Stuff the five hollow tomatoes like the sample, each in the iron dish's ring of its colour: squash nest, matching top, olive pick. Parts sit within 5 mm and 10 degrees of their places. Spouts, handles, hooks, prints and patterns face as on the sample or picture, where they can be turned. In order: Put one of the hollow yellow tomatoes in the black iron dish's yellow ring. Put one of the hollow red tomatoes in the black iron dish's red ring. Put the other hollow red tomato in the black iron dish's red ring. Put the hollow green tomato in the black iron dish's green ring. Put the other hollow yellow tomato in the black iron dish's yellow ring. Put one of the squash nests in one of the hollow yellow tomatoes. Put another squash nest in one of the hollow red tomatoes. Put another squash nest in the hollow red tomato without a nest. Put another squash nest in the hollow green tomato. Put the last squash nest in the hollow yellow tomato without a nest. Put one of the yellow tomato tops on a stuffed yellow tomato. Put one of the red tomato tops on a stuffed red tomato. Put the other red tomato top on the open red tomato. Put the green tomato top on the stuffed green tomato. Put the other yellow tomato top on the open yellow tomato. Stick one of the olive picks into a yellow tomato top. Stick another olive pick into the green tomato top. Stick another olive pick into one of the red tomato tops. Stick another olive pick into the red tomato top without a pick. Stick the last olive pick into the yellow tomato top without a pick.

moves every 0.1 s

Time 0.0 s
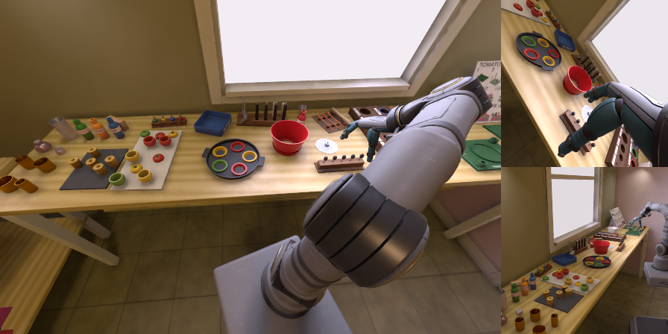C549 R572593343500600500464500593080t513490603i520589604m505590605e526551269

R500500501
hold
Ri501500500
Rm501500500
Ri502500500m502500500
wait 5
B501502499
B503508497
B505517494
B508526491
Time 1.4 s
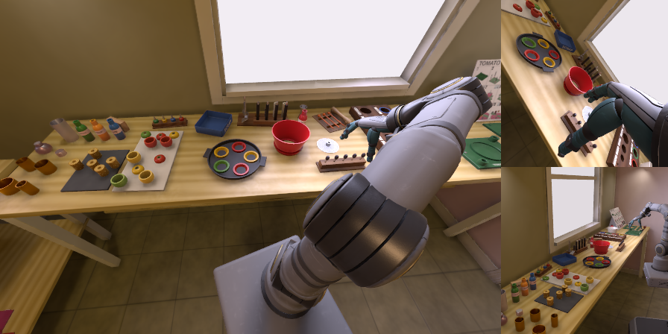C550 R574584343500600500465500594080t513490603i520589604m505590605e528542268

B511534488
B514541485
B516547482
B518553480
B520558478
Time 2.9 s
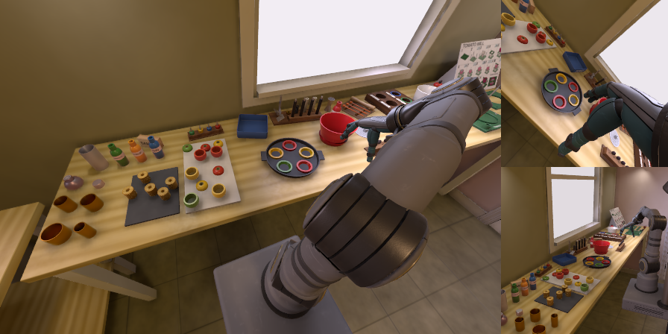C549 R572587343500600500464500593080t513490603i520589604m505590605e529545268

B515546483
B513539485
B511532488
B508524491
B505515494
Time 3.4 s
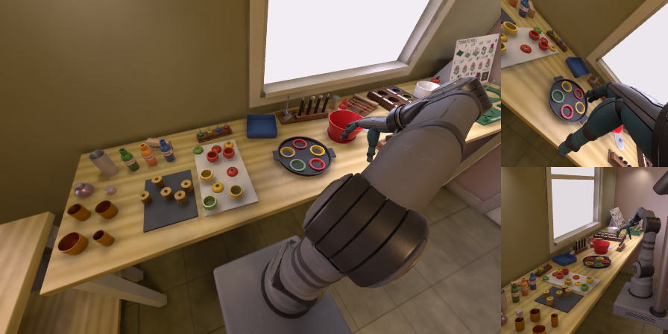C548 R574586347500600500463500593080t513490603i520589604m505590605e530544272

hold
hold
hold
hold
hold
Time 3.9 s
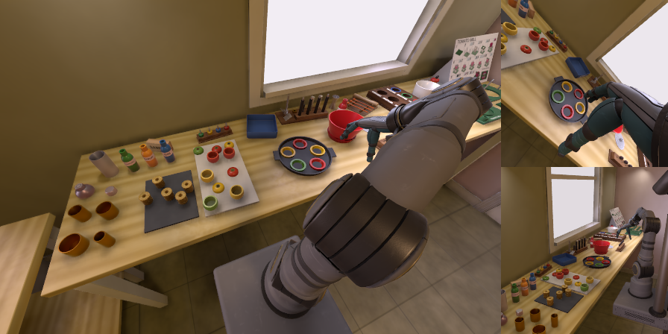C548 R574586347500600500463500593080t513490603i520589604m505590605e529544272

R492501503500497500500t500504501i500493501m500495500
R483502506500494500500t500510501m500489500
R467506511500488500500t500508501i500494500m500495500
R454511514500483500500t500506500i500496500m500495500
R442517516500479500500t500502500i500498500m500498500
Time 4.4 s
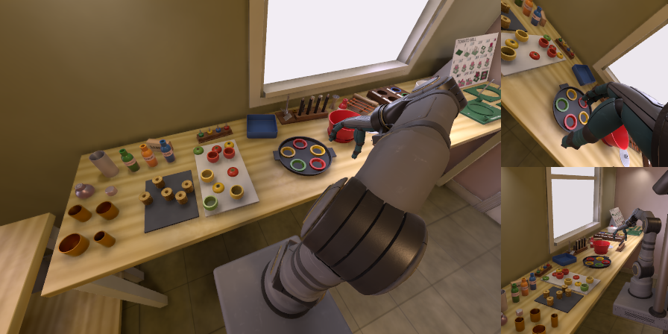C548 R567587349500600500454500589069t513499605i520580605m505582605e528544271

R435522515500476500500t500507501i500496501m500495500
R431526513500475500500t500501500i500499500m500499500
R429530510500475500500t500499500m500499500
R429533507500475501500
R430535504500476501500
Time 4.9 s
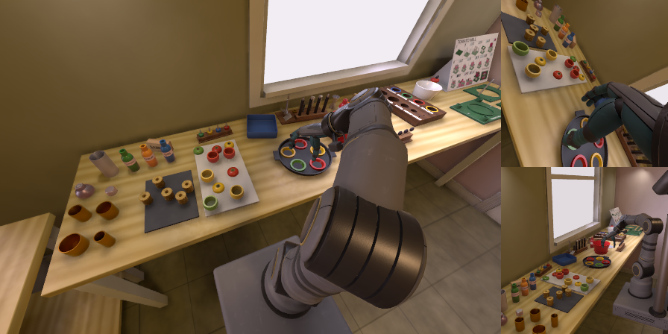C548 R538599354500600500426500567065t513500605i520579605m505578605e527544268

R432537501500476500500
R432539499500476500500
R433541496500476500500
R434542493500477501500
R436543490500477501500
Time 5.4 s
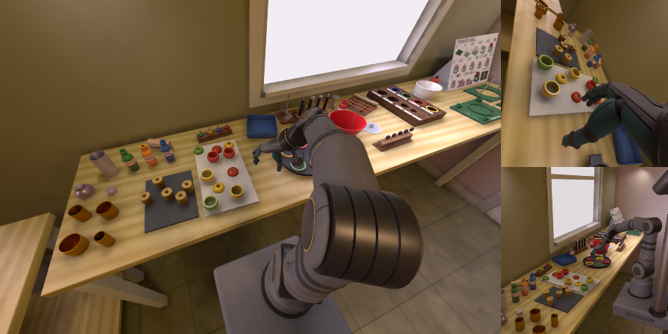C548 R512614353500600500409500541066t513500605i520579605m505578605e527544270

R438543488500478500500
R442543487500479500500
R447540486500480500500
R457534488500484501500
R467526490500488501500
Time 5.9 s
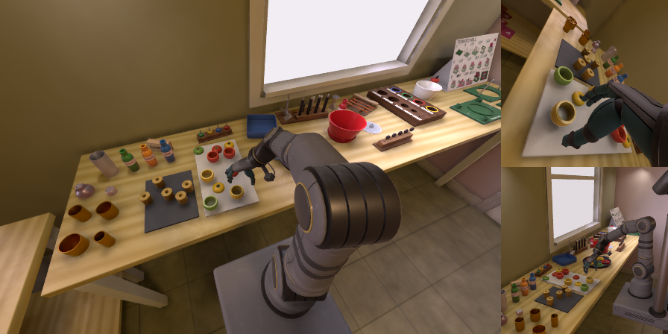C548 R492629348500600500401500516066t513500605i520579605m505578605e527544278

R480516494500493500500
R490508497500496500500
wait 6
R500499501
hold
hold
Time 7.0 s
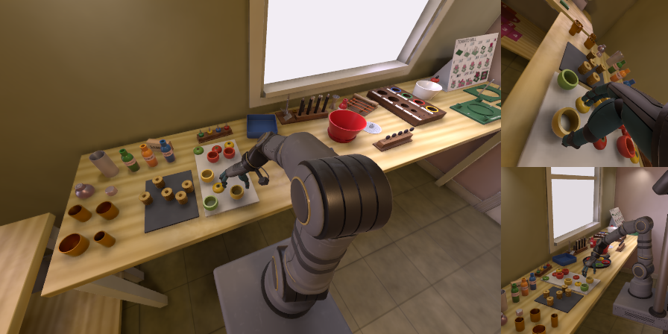C548 R488632346500600500401500511066t513500605i520579605m505578605e526544281

hold
R502507501
R502515501
R502523501
R501525500
R501521500
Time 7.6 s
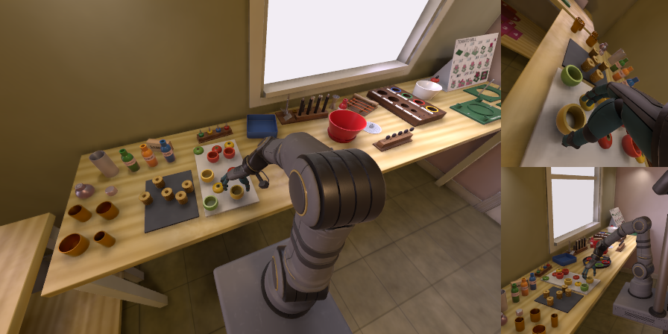C548 R488638346500600500401500511066t513500605i520579605m505578605e526545285

R501515500t500501500i500497500m500497500
R501510500t500507500i500491500m500492500
Rt500510500i500488500m500488500
R500503501t500510500i500488500m500488500
Rt500510500i500495500m500495500
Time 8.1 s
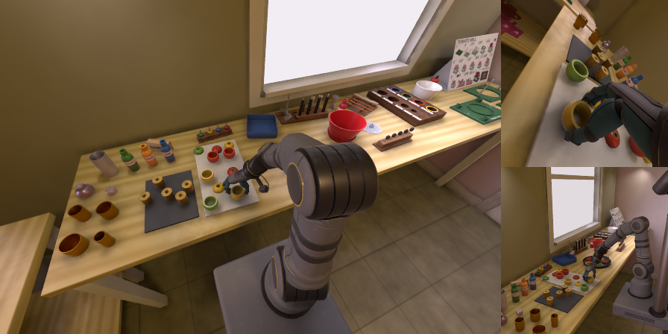C548 R488642346500600500401500511049t513507605i520568605m505568606e526545287

Rt500501500i500500499m500500499
R500500500t500505500i500499500m500499499
R500496500t501509499i499496500m500496499
R501492501t501510499i499495500
R506485505500503500500t500510499i500493499m500494499
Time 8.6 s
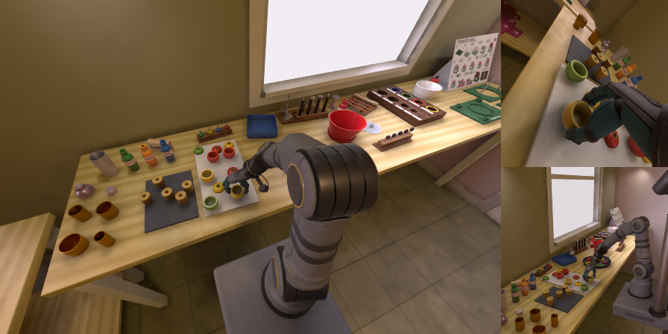C548 R488641346500600500401500511046t513509605i520568605m505568605e526545287

R514481510500506500500t500510499m500493499
R529481519500512500500t500511499i500493499m500493499
R542485528500517500500i499494500
R553490536500522500500
R559495540500524500500
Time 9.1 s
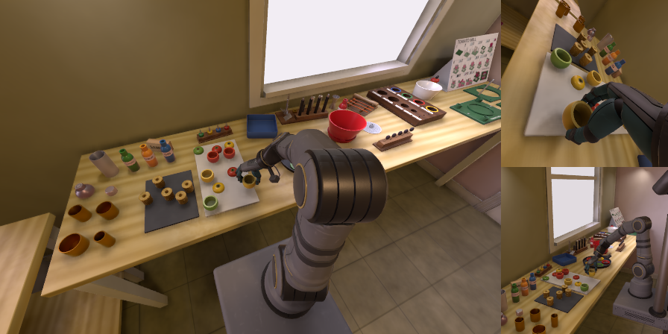C548 R499635354500600500403500526045t513509604i520566605m505566605e527545285

R562497542500526500500
R563499542500526500500
R564499542500526500500
R564500542500526500500
R564500542500526499500
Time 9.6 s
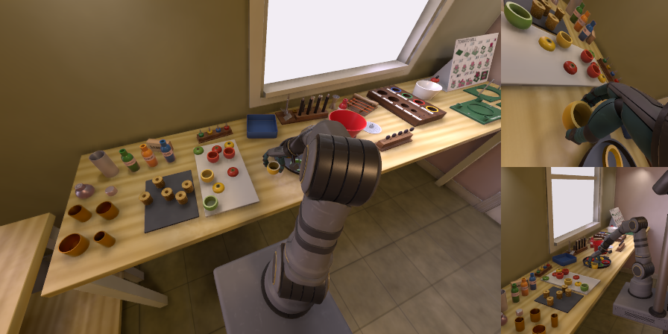C548 R523634370499600500418500557045t513509604i520566605m505566605e531547293

R563500542500526499500
R563500542500526499500
R563500542500527500500
R563500542501527500500
R563500542501527500500
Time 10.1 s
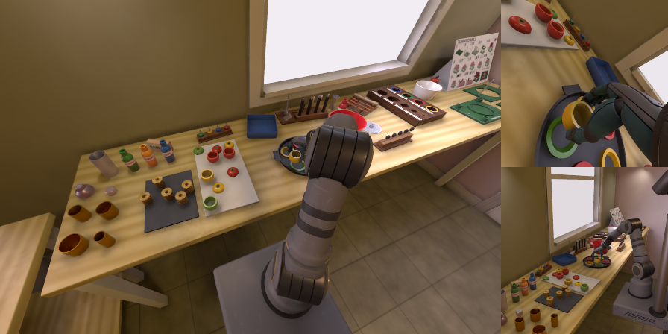C548 R549635388500600499445500584045t513509604i520566605m505566605e535551304

R563500541501526499500
R562500541500526499500
R560501540500525499500
R554503537501523500500
R543506530501518500500
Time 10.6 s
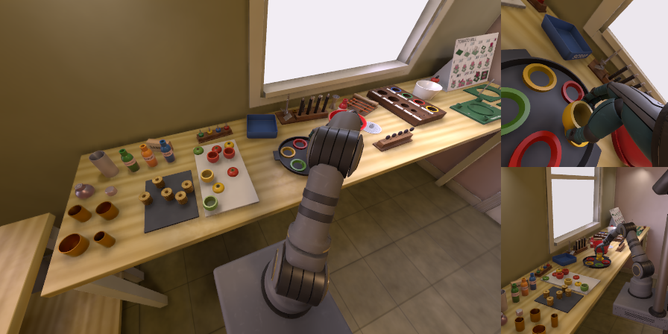C548 R572635403500600499475501597045t513509604i520566605m505566605e541560316

R531509522501513500500
R518508513501508499500
hold
hold
R501500501
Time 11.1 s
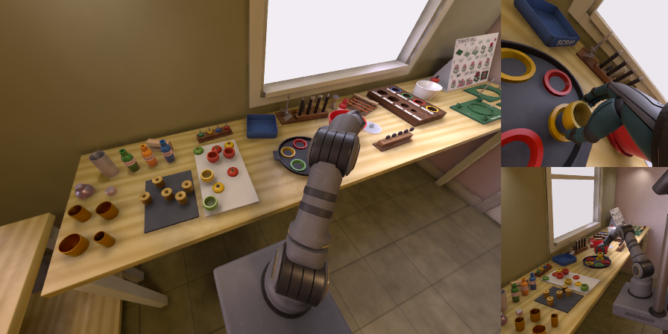C548 R578637407500600500485500599045t513509604i520566605m505566605e543566320

hold
hold
R499507500
R498514500
R498517500
R499514500
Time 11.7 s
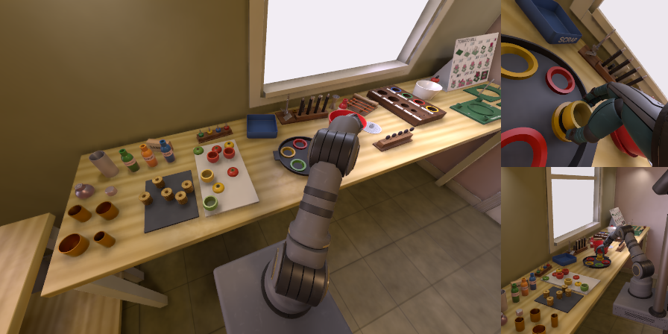C548 R578641408500600500485500599045t513509604i520566605m505566605e544566321

hold
Rt501508500i500496500m500496500
Rt500503500i500499500m500499500
Rt500499500i500501500m500501500
Rt500499500i500501500
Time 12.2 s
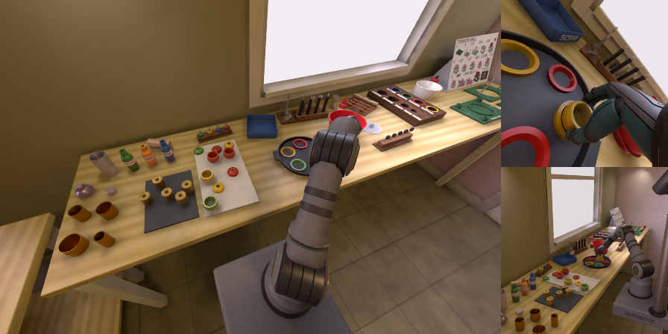C548 R578643407500600500485500599048t513507605i520568606m505568605e544567321

Rt500498500i500502500m500502500
Rt500498500i500502500m500502500
Rt500496500i500504500m500504500
Rt500497500
Rt500499500i500504500m500503500
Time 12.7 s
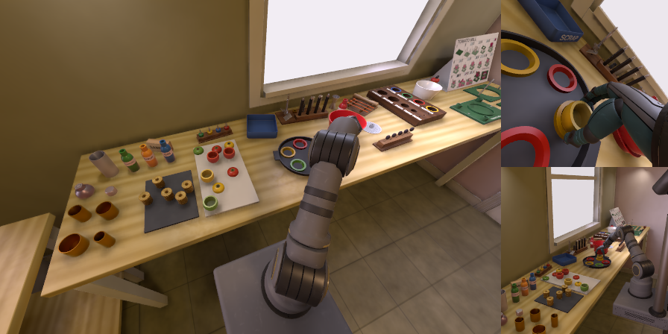C548 R578643407500600500485500599056t513503605i520572606m505572605e544567321

Rt500501500m500502500
Rt500499500i500504500m500505500
R500496500t500496500i500505500m500506500
R499491500
R494482500t500498500
R486475499500498500500
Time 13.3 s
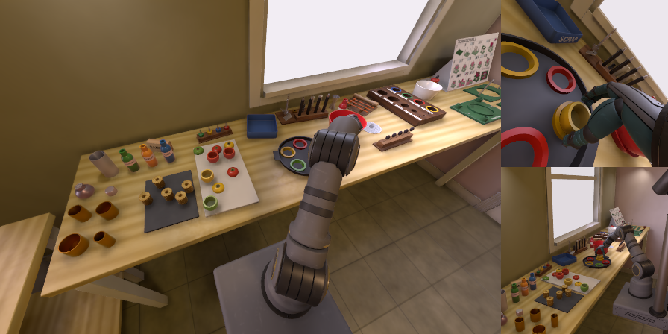C548 R577641407500600500485500599065t512500605i520578606m505578605e544566321

R469470498500495500500
R452471496500493500500
R437476495500491500500
R427482493499489500500
R422488493499488501500
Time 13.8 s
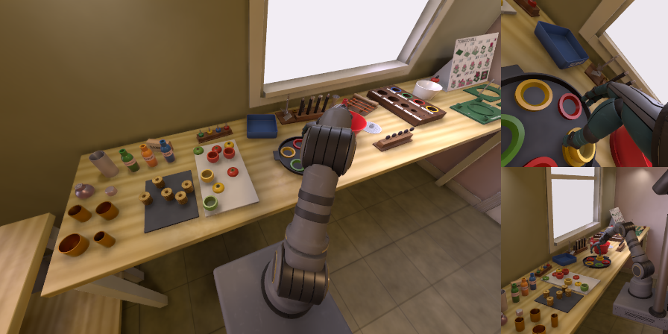C548 R560631406501600500476500597065t512500605i520578606m505578605e536558315

R420492493499488501500
R420496492500488501500
R420498492500488500500
R420499492500488500500
R420499493500488500500
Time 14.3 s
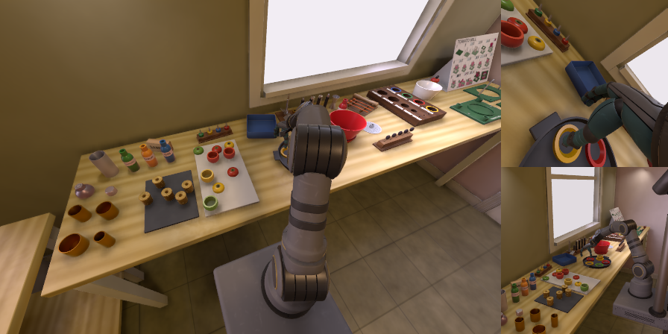C548 R530629403500600500461500592065t512500605i520578606m505578605e528553308

R420500493500488500500
R420500493500488500500
R419500492500488500500
R420500492500488500500
R423502493500488501500
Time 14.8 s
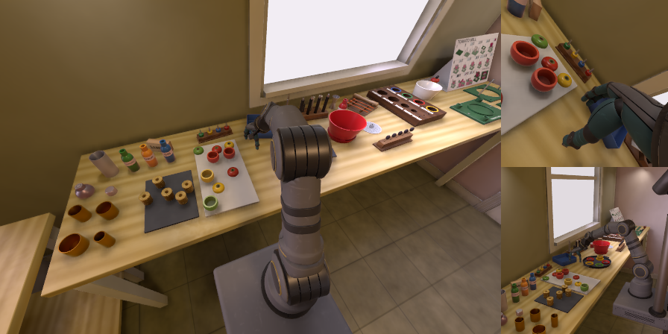C548 R499629400501600500447500585065t512500605i520578606m505578605e521553307

R429505493500489501500
R443508495500491501500
R458510496500494500500
R476509498
hold
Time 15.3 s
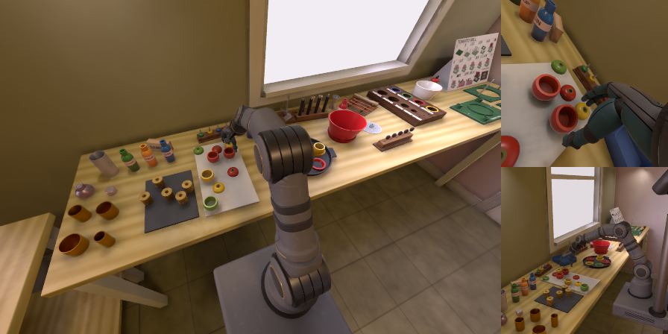C548 R478632397500600500438500578065t512500605i520578606m505578605e515555309

hold
hold
hold
hold
R501507500
R501515500
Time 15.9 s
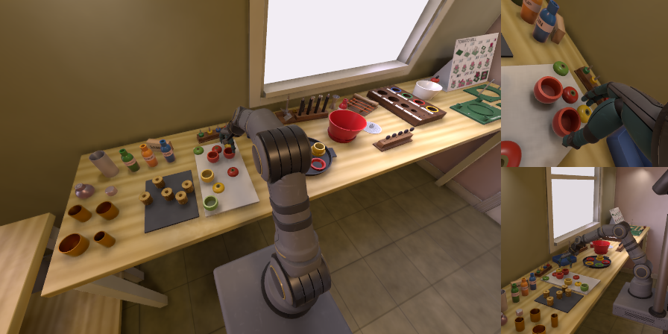C548 R477632397500600500438500578065t512500605i520578606m505578605e514555309

R501522500
R501525500
R501521500
R501516500t500502500i500499500m500497500
R501509500t500508500i500493500m500492500
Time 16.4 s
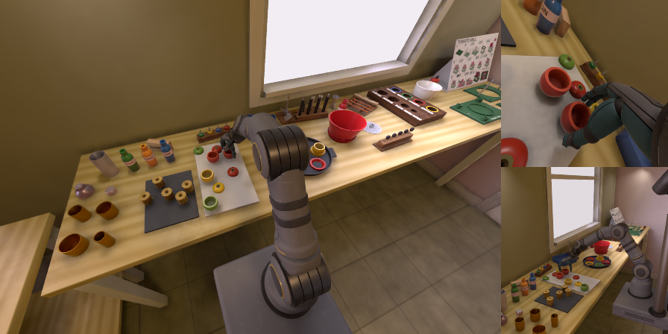C548 R477641397500600500438500578065t512501605i520578606m505578605e515557312

R500506500t500511500i500490500m500488500
Rt500511500i500490500m500488500
Rt500509500i500491500m500495500
Rt500502500i500501500m500500499
R501500500t501506500i499501500m500498499
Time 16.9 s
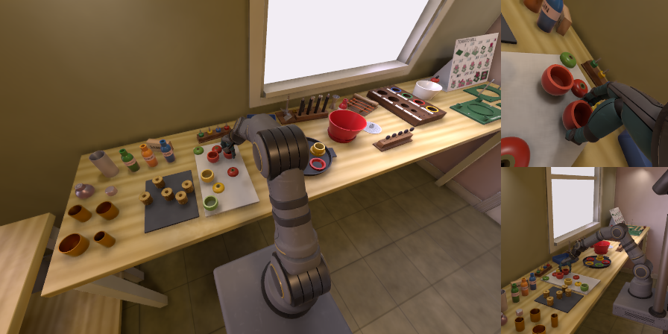C548 R477642397500600500438500578048t512508605i520569606m505569605e515558313

R501496500t501511499i499499499m500496499
R502492500t501510499i499497499
R508485500500502500500t501511499i500494499m500493499
R517481499500504500500i500493500m500492499
R534481496500509500500t500510499
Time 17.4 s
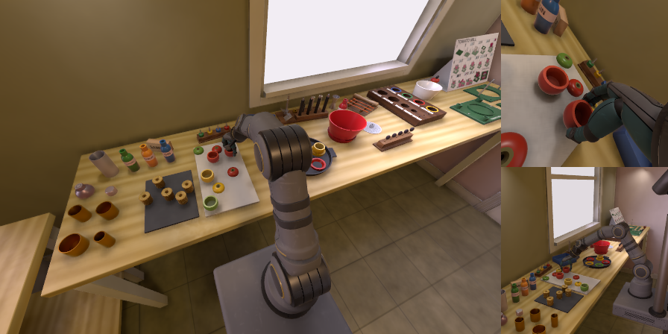C548 R479639397500600500439500579045t513510605i520569605m505568605e515556311

R550484494500514500500
R563490492500518500500
R571494492500520500500
R573497491499521500500
R575499491499522500500
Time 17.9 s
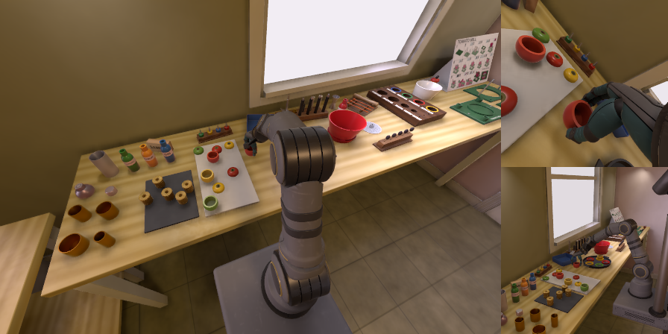C548 R504635394500600500460500592045t513510605i520568605m506567605e521551303

R575499490500522500500
R576500490500522500500
R576500490500522500500
R576500491500521500500
R576500491499521500500
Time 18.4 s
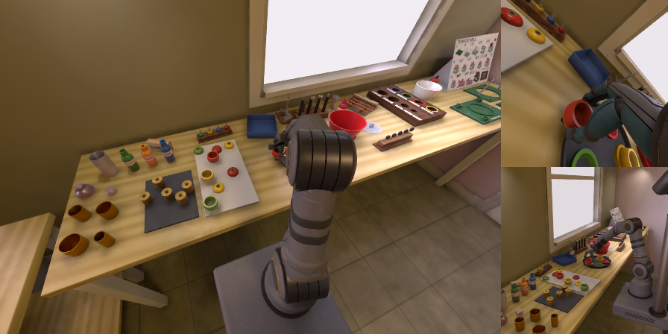C548 R533635391500600500488500599045t513510605i520568605m506567605e526549299

R576500491500521499500
R575500490500522499500
R574500490500522499500
R571501491500521500500
R566503492500519500500
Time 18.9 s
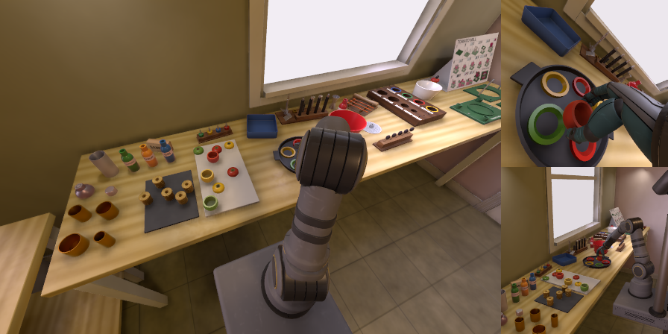C548 R561635388500600500516500599045t513510605i520568605m506567605e530549299

R553507493500515500500e506506513
R538509495500511500500e505506512
R522508497
hold
hold
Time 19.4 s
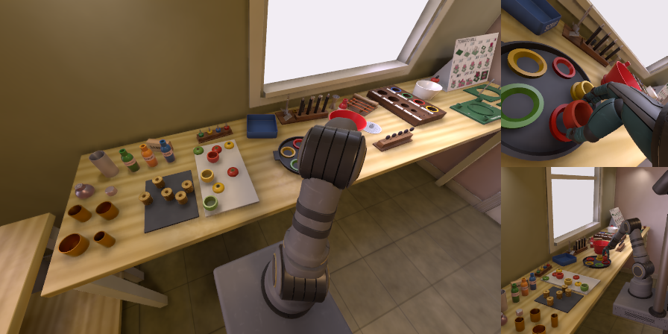C548 R573637386499600500528500596045t513510605i520568605m506567605e533551303

hold
hold
R500508501
R500515501
R500517501
R499514501
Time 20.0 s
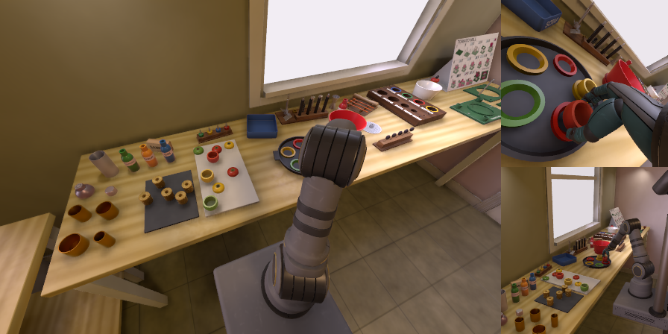C548 R573640386500600500528500596045t513510605i520568605m506567605e534552305

hold
R499504501t500509499i500497499m500496499
R500502500t500503500i500499500m500498500
Rt500499500i500501500m500501500
Rt500499500i500501500m500501500
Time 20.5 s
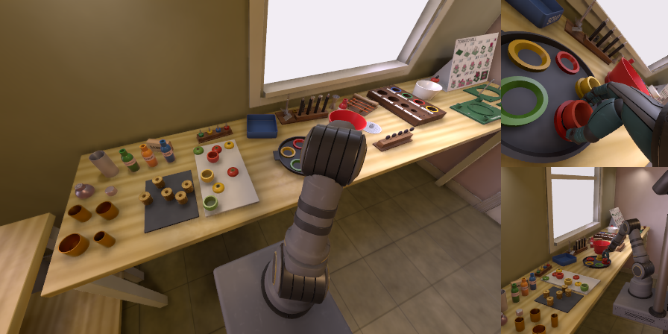C548 R573643386500600500528500596047t513509605i520569605m506568605e534552306

Rt500498500i500502500m500502500
Rt500498500i500502500m500502500
Rt500497500i500503500m500503500
Rt500498500
R500499501t500498500i500503500m500503500
R500496501t500494500i500507500m500507500
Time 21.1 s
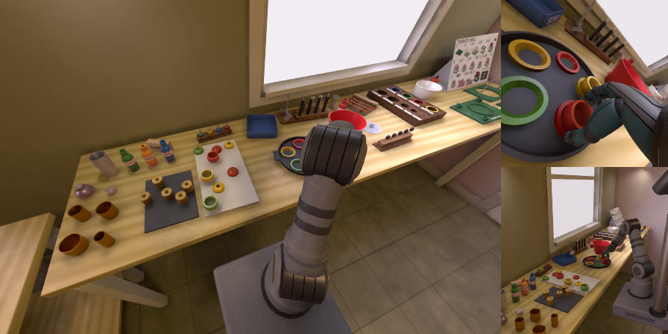C548 R573643386500600500528500596055t513505605i520573605m506572605e534552305

R499491500t500495500
R495482500500499500500
R487475501500497500500
R470471502500493500500
R452471503500488500500
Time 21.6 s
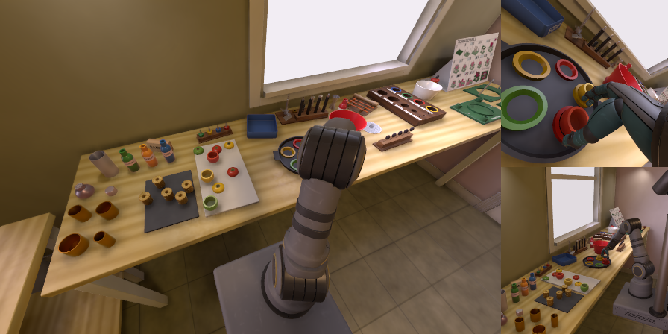C548 R570636387500600500525500597066t513500605i520579605m506578605e532550302

R437476503500485500500
R427481504499482500500
R423488504499481500500
R421492504500481500500
R420496504500481500500
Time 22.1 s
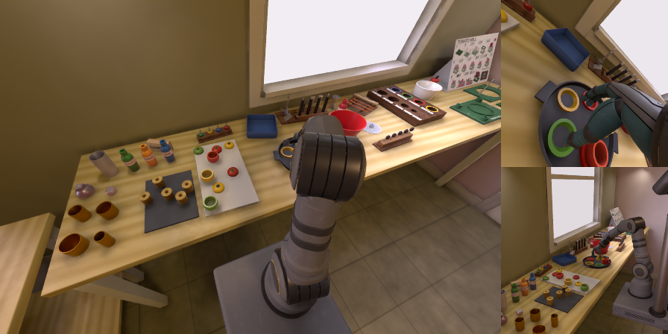C548 R543629388500600500503500600066t513500605i520579605m506578605e527547294

R420498504500480500500
R420499504500480500500
R420499505500480500500
R419499504500480501500
R419500504500481501500
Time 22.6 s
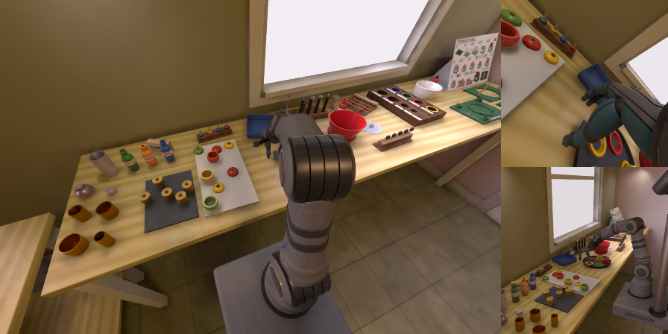C548 R513629389501600500477500597066t513500605i520579605m506578605e523547294

R419500504500481501500
R420500504500481500500
R420500504500480500500
R420500504500480500500
R423502504500481501500
